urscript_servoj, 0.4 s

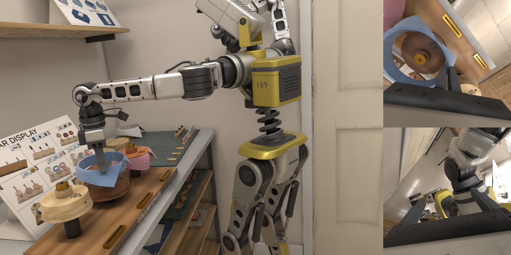R joints 163 20 -139 117 -4 108 144, 176 -161 393, -72 -24 -64, -69 19 70, 110. L joints 86 134 -88 94 93 -89 28, 67 651 168, 0 0 -100, -92 38 0, 6. Torso joints 453. Base. Camera -725 938 467, 76 -60 -26, -64 -76 -11
servoj([2.8387, 0.3497, -2.4297, 2.0468, -0.0660, 1.8906, 2.5158]) # right
rq_move(0) # right
servoj([1.4983, 2.3345, -1.5339, 1.6388, 1.6176, -1.5531, 0.4814]) # left
rq_move(240) # left
set_torso([0.453])
set_base([0.000, 0.000, 0.0000])

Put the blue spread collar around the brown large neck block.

servoj([2.8390, 0.3505, -2.4299, 2.0477, -0.0662, 1.8904, 2.5157]) # right
servoj([1.4955, 2.3130, -1.6005, 1.6456, 1.5886, -1.5111, 0.5128]) # left
rq_move(254) # left
set_base([0.000, 0.000, -0.0003])
